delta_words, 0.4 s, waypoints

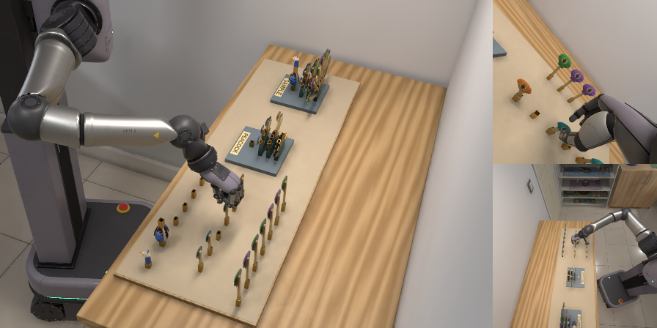R 9 929 906, 1 100 2, 92 0 -39, 9, tips 13 24 105, 13 55 105, 6 36 62, -8 34 55. Base. Camera 1015, 4 67 74, 100 -6 0

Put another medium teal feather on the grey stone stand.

R down 12 tipaway 0 open 1t500501500i500500501m500500500r500500500 B501500500
